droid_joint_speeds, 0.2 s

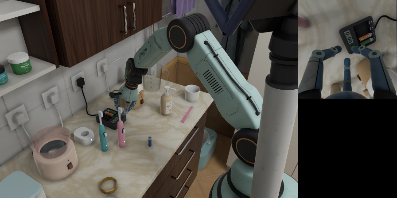R joints 17 37 91 24 32 16, 580 -134 85, 28 10 -95, 60 -79 9, 33, tips 0 -26 148, 20 12 146, -21 12 146. Torso joints 281. Camera -40 613 814, 44 -69 -57, -84 -54 0

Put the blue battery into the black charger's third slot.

[0.23, -0.32, 0.66, 0.71, 0.04, -1.31, 0.72, 0.000, 0.001, -0.005, 0.000, 0.000, 0.000, 0.000, 0.000, 0.000, 0.000]
